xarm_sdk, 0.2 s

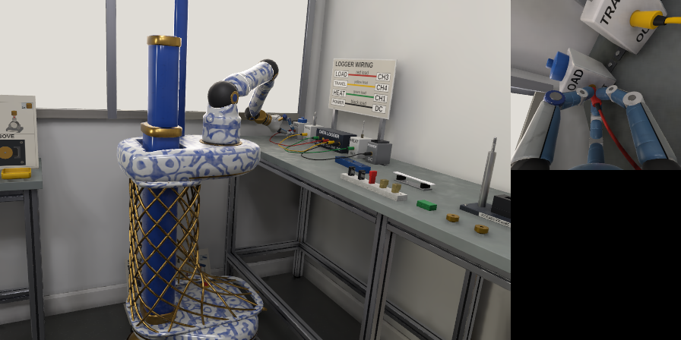R 624 422 891, 94 0 -35, -35 0 -94, 8, tips 0 -12 144, 7 5 143, -13 8 144. Base. Camera -535 -1439 1190, 45 86 -23, 89 -44 7
arm.set_servo_cartesian([623.9, 421.7, 890.9, -110.5, 0.2, -89.9])
arm.set_gripper_position(45)
arm.move_thumb(0.0, -11.7, 144.4)
arm.move_index(7.3, 4.5, 143.2)
arm.move_middle(-12.6, 8.3, 144.2)
base.move(0.0, 0.0, 0.0)

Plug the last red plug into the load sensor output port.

arm.set_servo_cartesian([634.4, 425.7, 886.7, -110.6, 0.1, -89.8])
arm.set_gripper_position(78)
arm.move_thumb(0.0, 9.1, 131.8)
arm.move_index(-17.8, -10.0, 122.5)
arm.move_middle(12.0, -7.7, 125.3)
base.move(-0.3, -0.1, 0.0)
